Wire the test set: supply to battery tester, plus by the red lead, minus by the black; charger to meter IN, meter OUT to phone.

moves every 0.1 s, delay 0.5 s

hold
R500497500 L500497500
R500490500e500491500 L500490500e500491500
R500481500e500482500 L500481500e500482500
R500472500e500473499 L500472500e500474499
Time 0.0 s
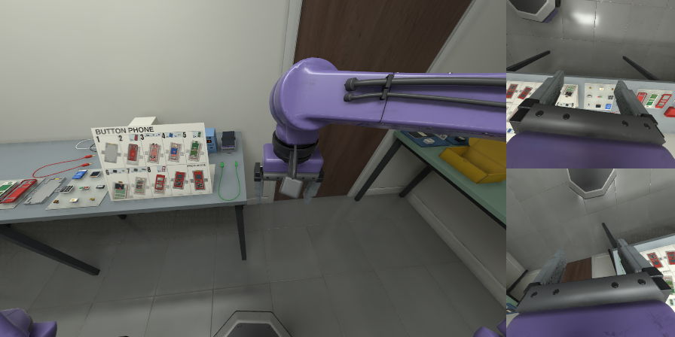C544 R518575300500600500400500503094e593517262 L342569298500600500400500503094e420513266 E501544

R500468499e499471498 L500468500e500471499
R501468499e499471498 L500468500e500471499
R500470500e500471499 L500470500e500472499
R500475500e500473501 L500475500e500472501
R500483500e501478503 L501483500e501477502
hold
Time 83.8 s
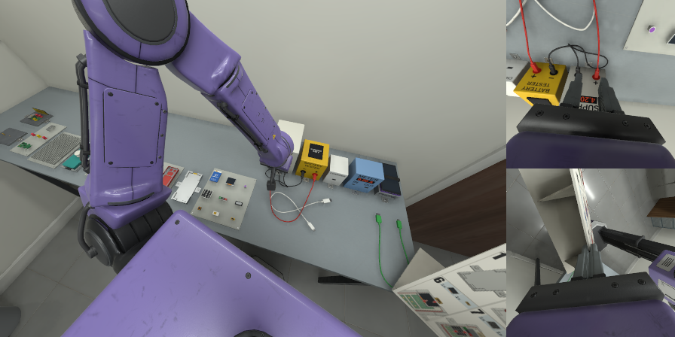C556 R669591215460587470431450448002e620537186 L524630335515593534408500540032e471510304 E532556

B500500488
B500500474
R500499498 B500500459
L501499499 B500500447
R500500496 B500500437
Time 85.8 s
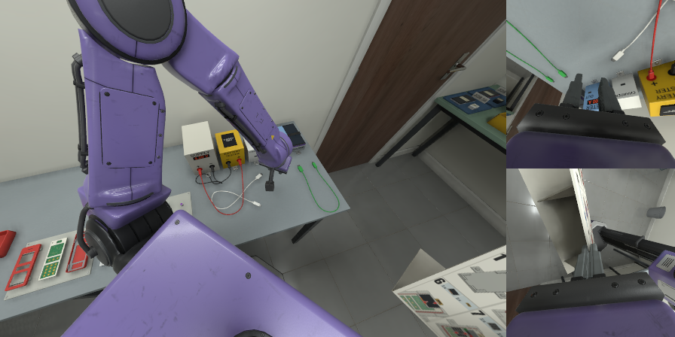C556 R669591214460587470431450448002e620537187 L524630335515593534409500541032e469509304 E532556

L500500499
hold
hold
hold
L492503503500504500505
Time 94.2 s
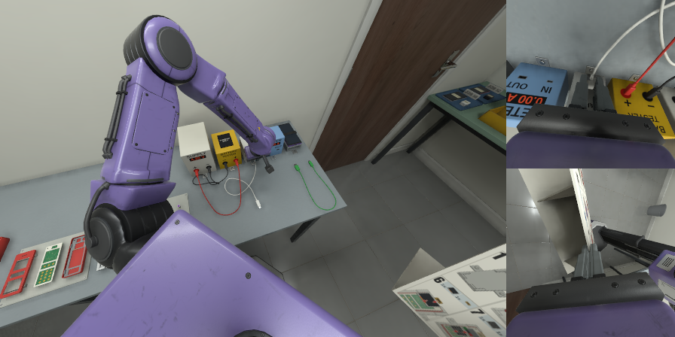C556 R669591215460587470431450448002e620537187 L504649361489593536405500470016e463530326 E532556

hold
L500500502
L500500499e502499499
L501500498e502499499
hold
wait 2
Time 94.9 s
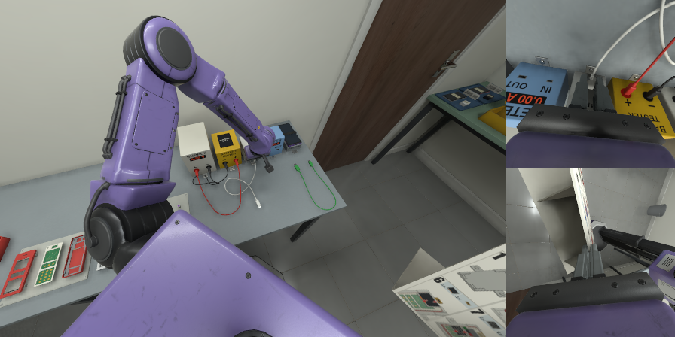C556 R669591215460587470431450448002e620537187 L503649362489593536405500470016e463530327 E532556

L500500499500501500521
L500498499
L501486495
L502473490500502500500
L504467485500507500500e483478487
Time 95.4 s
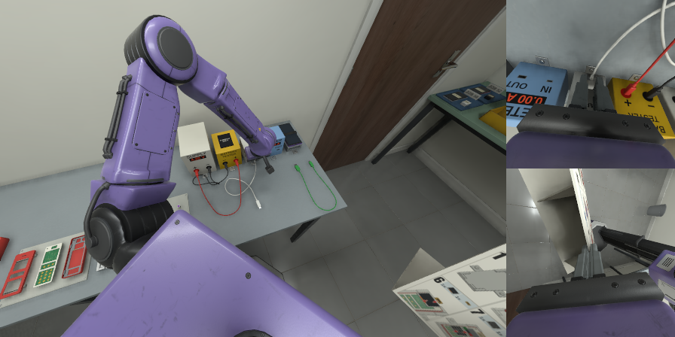C556 R669591215460587470431450448002e620537186 L504649361488592537405500470016e464530326 E532556

L504471482500514500496
L504481484500520500500
L503491487500524500500
L503498489499525500500
L503501489499525500500e479502502
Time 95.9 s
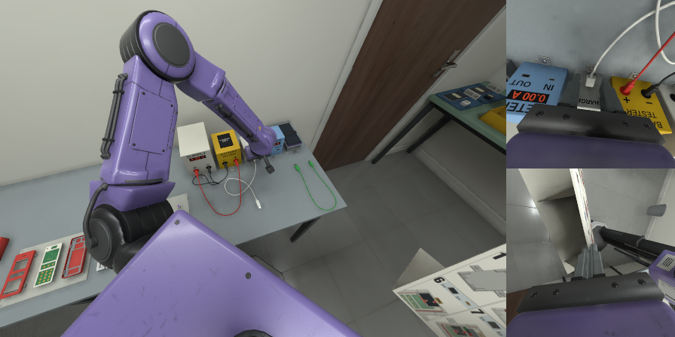C556 R669591215460587470431450448002e620537186 L504647360489592537404500471037e462527324 E532556

L502500489499525500500e478504502
L502500488500525500500e478504502
L502500488500525500500e479504501
L502501488500525500500
L502500489500524500500
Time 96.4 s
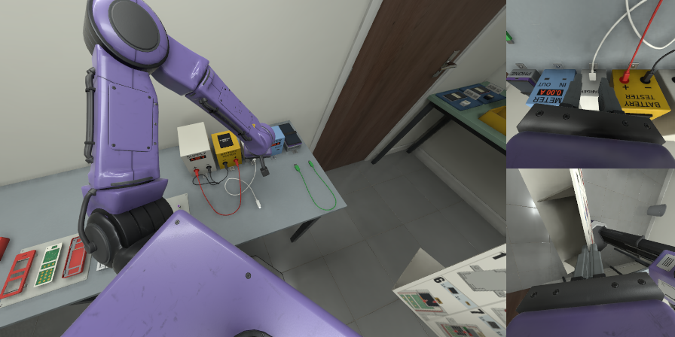C556 R669591215460587470431450448002e620537187 L506638354499592539400500497033e455522321 E532556

L502500488500524500500
L503500488500524500500
L502501487500525500500
L502500488500525500500
L502500487499525500500
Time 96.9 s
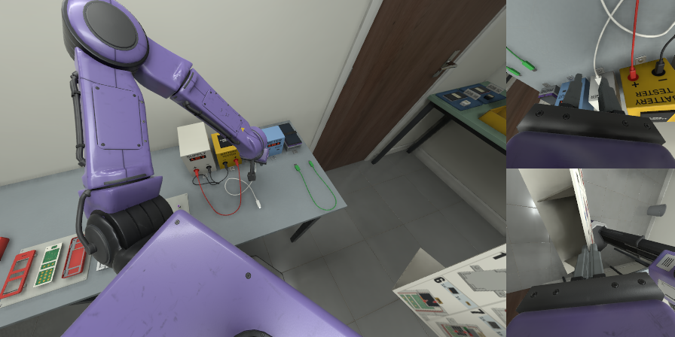C556 R669591215460587470431450448002e620537187 L507638349512592536405500532033e446523322 E532556

L502500487499525500500e487502499
L502500487499525500500e488502498
L502500488500525499500e490501498
L501501487500525500500e495499497
L501501487500525500500e496499498
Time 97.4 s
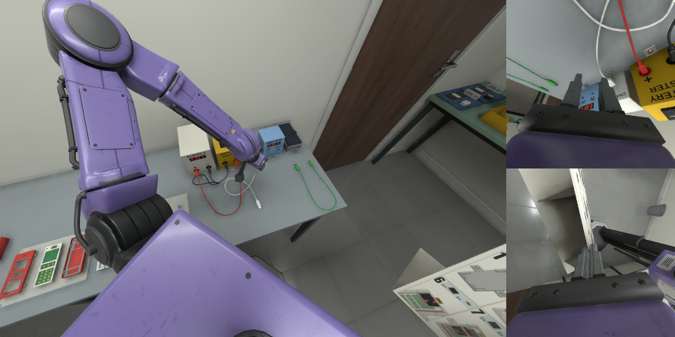C556 R669591215460587470431450448002e620537187 L508638345523592531420500560033e440524322 E532556

L501500487500525500500e495500498
L501500487500525500500
L500500487500525500500
L500501486500525500500
L500501486500525500500
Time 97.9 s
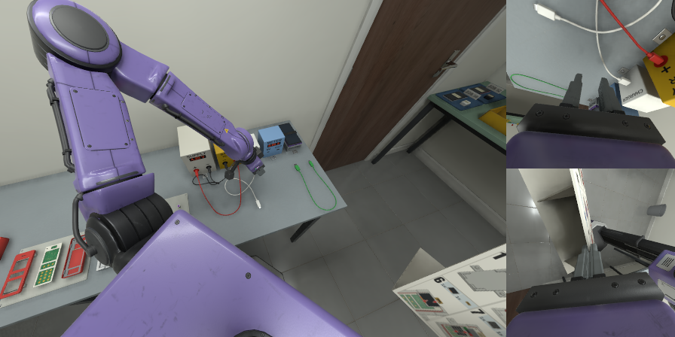C556 R669591215460587470431450448002e620537187 L509638339533592520449500586033e435524321 E532556

L500500487500525500500
L500500487500525500500
L500500487500525500500
L500501486500525500500
L500500487500526500500e485524506
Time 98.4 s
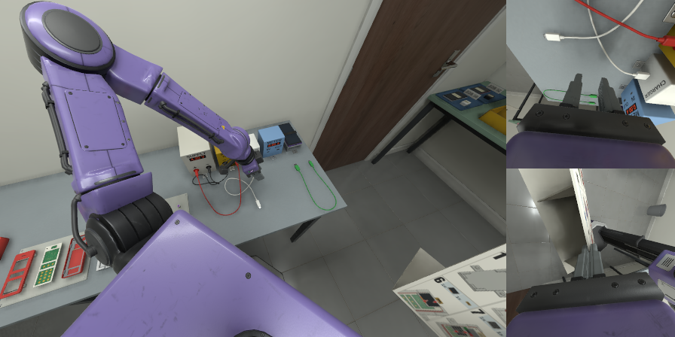C556 R669591215460587470431450448002e620537187 L509638334537593507481500598033e431526321 E532556

L499500487500526500500
L499500487499525500500
L499500487500525500500
L499500487500525500500
L499500487500525500500
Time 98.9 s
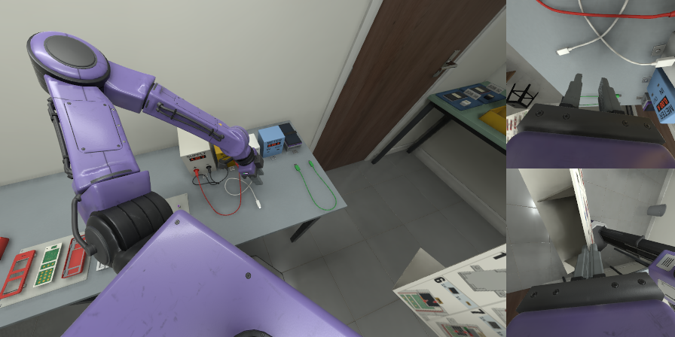C556 R669591215460587470431450448002e620537187 L509638328537593494516500599033e423535323 E532556

L498500487500525500500
L498500487500525500500
L498501487500525500500
L498501487500524500500
L498500488500524500500
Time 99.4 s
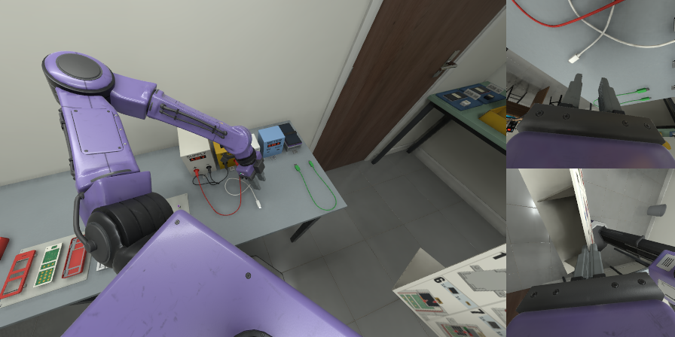C556 R669591215460587470431450448002e620537186 L509639323532593481550500587033e421542326 E532556

L498501488500524500500
L498507489500523500500
L498514490499520500500e514510509
L499518493499514500500
L499519497
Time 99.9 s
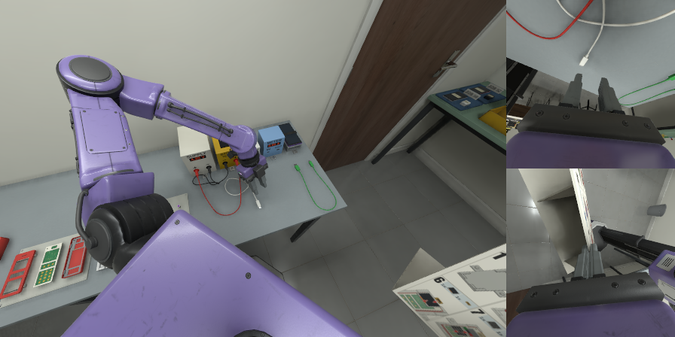C556 R669591215460587470431450448002e620537187 L508639317524593471577500564033e424544328 E532556

L499515499
L499510500
hold
hold
hold
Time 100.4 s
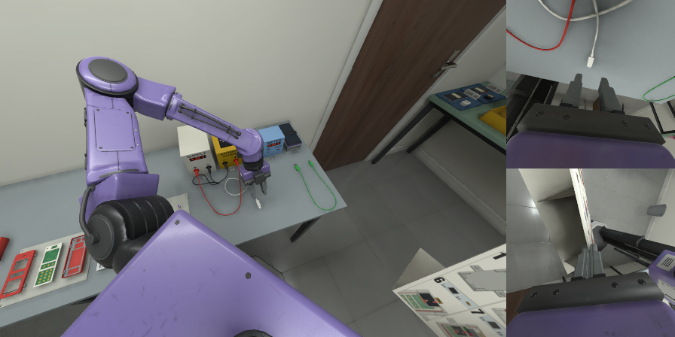C556 R669591215460587470431450448002e620537187 L508642313514593465593501538033e429547331 E532556

L498509500501501500500
L497518500
L496525500
L497526501500501499500
L498523501
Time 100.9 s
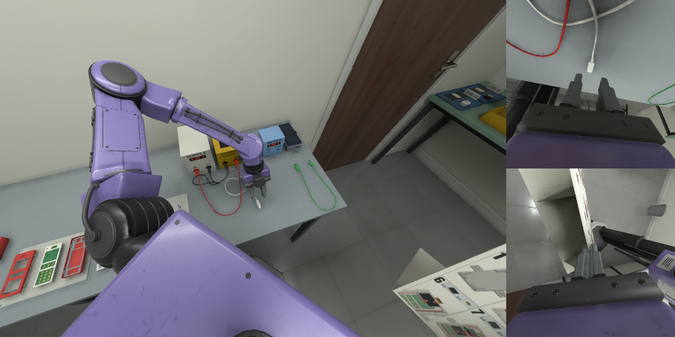C556 R669591215460587470431450448002e620537187 L508646313513593465593501536033e431549332 E532556

L499518500
L499511500
hold
hold
hold
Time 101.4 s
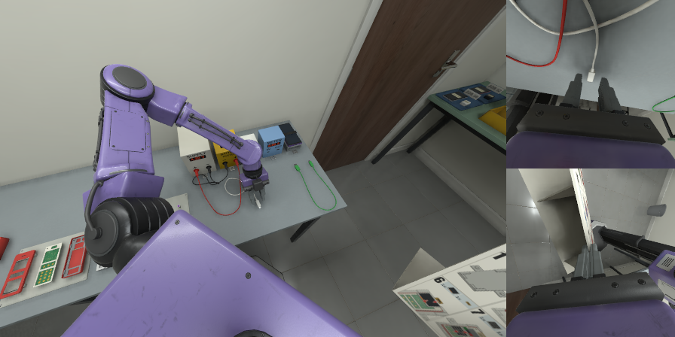C556 R669591215460587470431450448002e620537187 L507653313513593465594500535033e433551333 E532556

L500500500500500500467
hold
hold
hold
hold
hold
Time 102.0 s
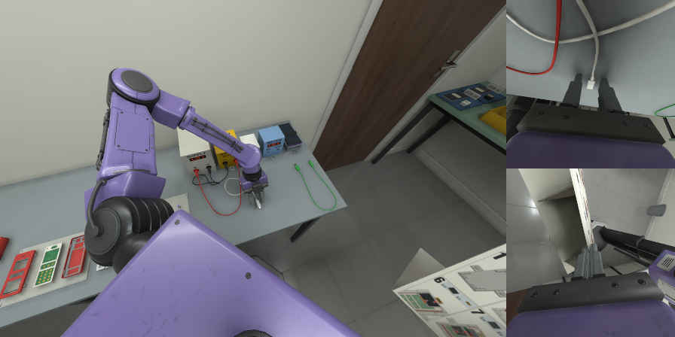C556 R669591215460587470431450448002e620537187 L506658313513593465594500534033e434553334 E532556

Le505494500
Le517481499
Le530468497
Le538463495
Le541463492
Le541467490
Le540471489
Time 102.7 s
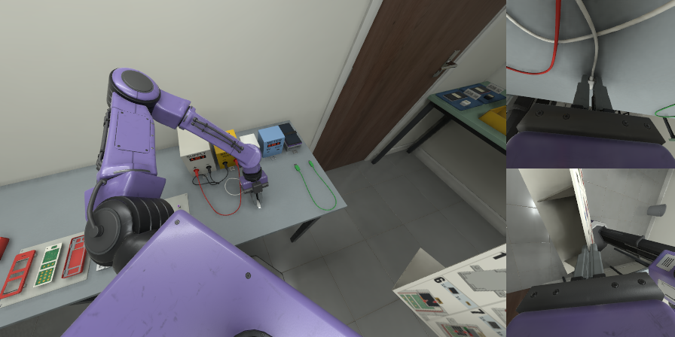C556 R669591215460587470431450448002e620537187 L507658313513593465594500534012e435553334 E532556

Le538475488
Le537478487
Le535482486
Le533484485
Le532487485
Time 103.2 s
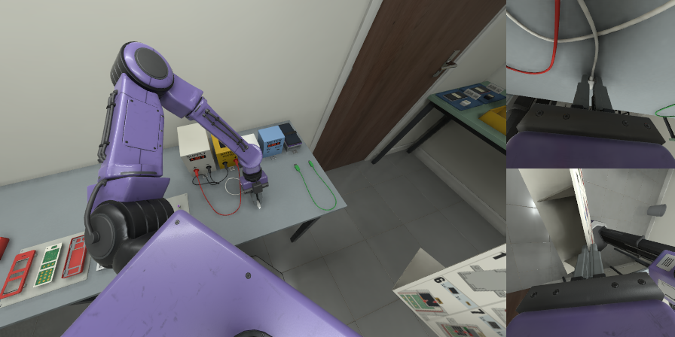C556 R669591215460587470431450448002e620537187 L507658313513593465594500534012e448540332 E532556

L500490500
L499475500
L502461501500496500500
L505454502500490500500
L509462503500484500500
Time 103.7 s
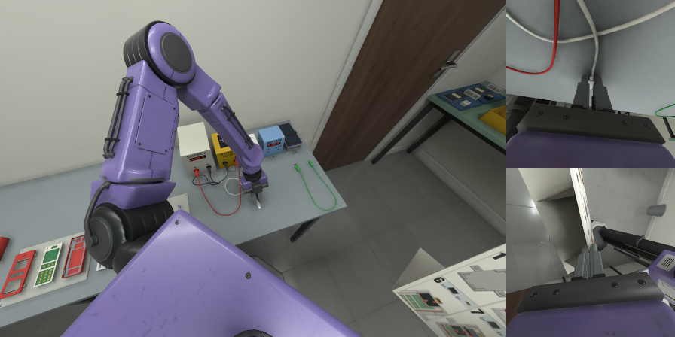C556 R669591215460587470431450448002e620537187 L507658313513593465594500534012e463531327 E532556

L511477504499479500500
L513491505499476500500e500493493
L514499506499475500500
L514502506500475500500
L514502506500475500500
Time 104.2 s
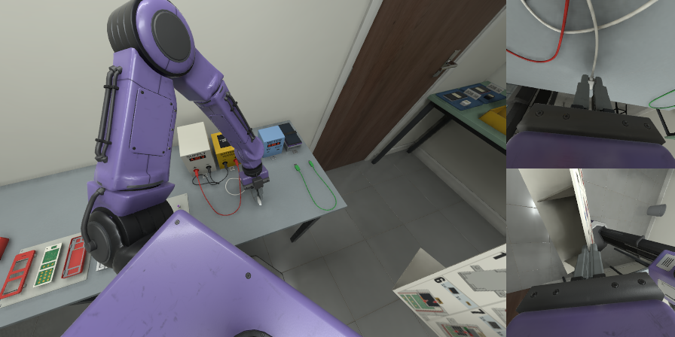C556 R669591215460587470431450448002e620537187 L507648313514593466593500538012e465521319 E532556

L513502505500475500500
L513502506500475500500
L513502506500475500500
L513502507500475500500
L513502507500475500500
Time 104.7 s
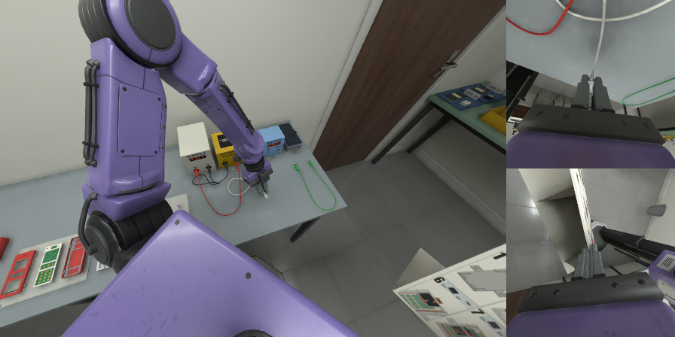C556 R669591215460587470431450448002e620537186 L513642315524593471576500565012e463517315 E532556

L513502506500475500500
L513502506501475500500
L512502506501475499500
L512502507501475499500
L511502507500475499500
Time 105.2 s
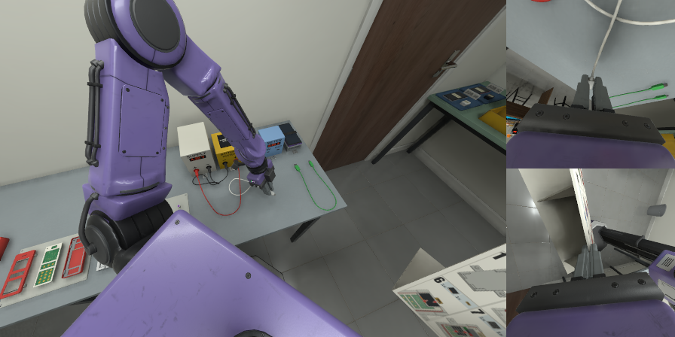C556 R669591215460587470431450448002e620537187 L518643318532593482549500587012e465517315 E532556

L511502508500475500500
L510501509500475500500
L508501510500475500500
L506500510500475500500
L504499511500475500500
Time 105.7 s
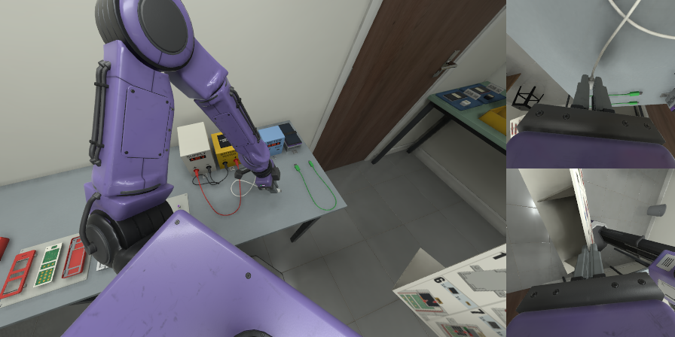C556 R669591215460587470431450448002e620537187 L524644320537593495515500599012e468517315 E532556

L502499513500475500500
L501498514500475500500e508499495
L501498515500475500500e509499495
L500498515500476500500e511499493
L500498515500475500500
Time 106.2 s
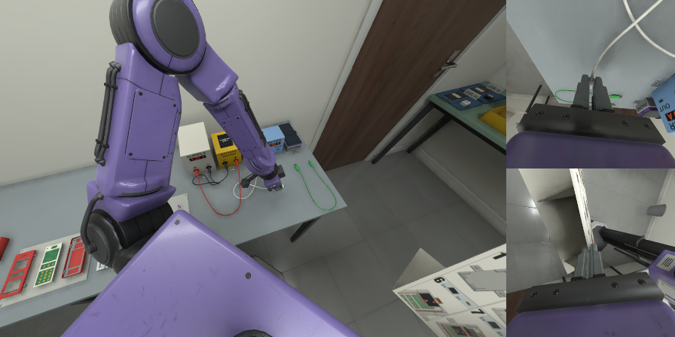C556 R669591215460587470431450448002e620537187 L528645324537593508479500598012e472518313 E532556

L499498514500475500500
L499498514501475500500e515499489
L499498514501475500500e513500491
L500498514500475500500e512501492
L499498514500475500500e513501492
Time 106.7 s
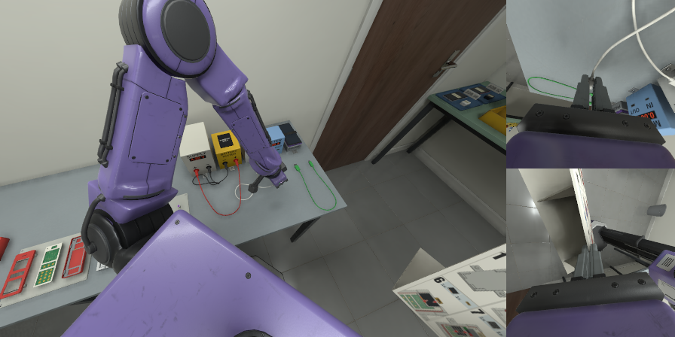C556 R669591215460587470431450448002e620537187 L529644329531593520447500585012e476517311 E532556

L499498514500475500500e510502495
L499498514500476500500e507503499
L499498513500475500500
L498498513500475500500
L498498513500475500500
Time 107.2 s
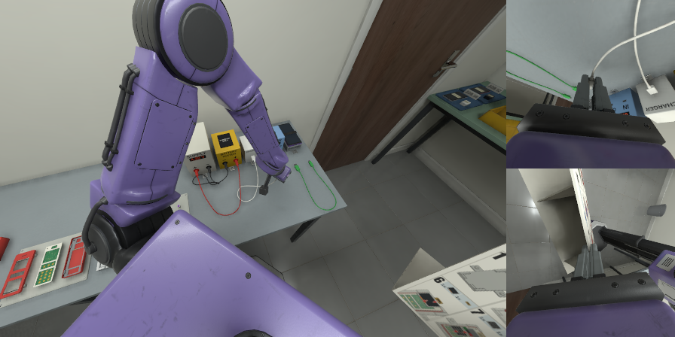C556 R669591215460587470431450448002e620537187 L529643335523593530420500561012e482517306 E532556

L498498513500475500500
L499498513500475500500
L499498513500475500500
L499497513500475500500
L497500515500476500500e506509505
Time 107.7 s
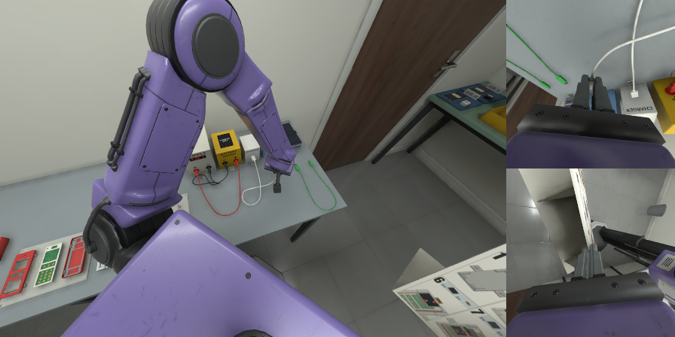C556 R669591215460587470431450448002e620537187 L528643341511593536404500529012e485518306 E532556

L495504520501477500500
L492512527501481500500
L490520534
L488521536500494500500
L489515532
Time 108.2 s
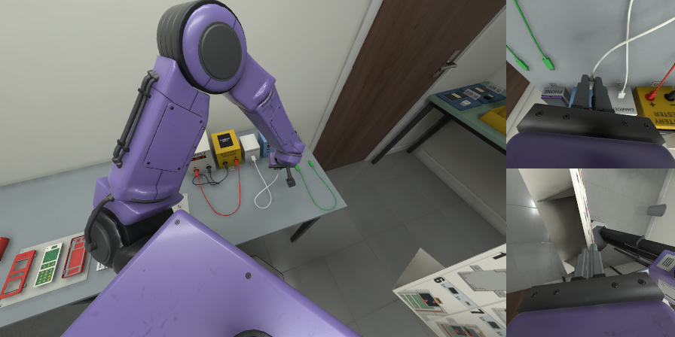C556 R669591215460587470431450448002e620537187 L528642346497593537400500494012e486521309 E532556

L492508523
L495502512
hold
hold
hold
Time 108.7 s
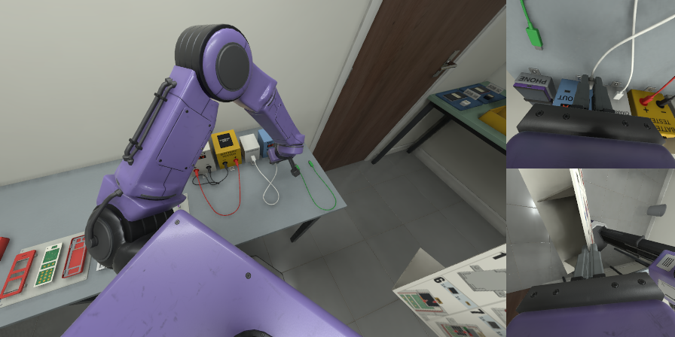C556 R669591215460587470431450448002e620537187 L525647357488593536404499470012e488528315 E532556

hold
L498500503
L497500506
L497500508
L497500508
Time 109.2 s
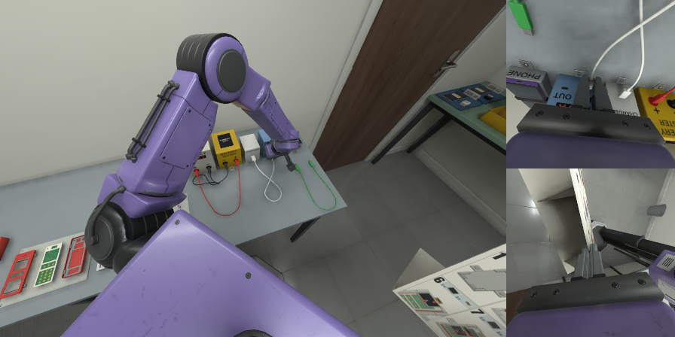C556 R669591215460587470431450448002e620537187 L524649363488593536405500470012e486531318 E532556

L497500508
L497500508
L497500509
L496501510
L497501510
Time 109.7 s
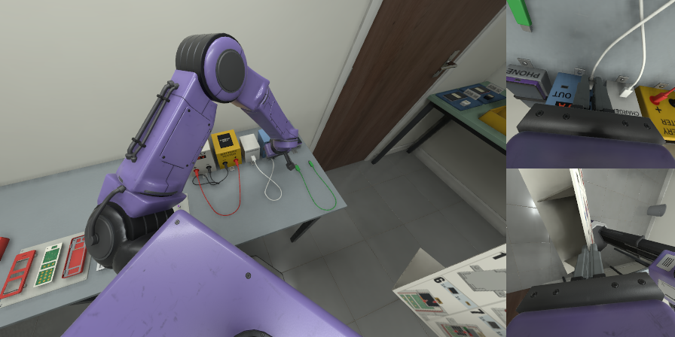C556 R669591215460587470431450448002e620537187 L523649364488593536405500470012e485531318 E532556

hold
L498501508502500500500
L498501507
hold
hold
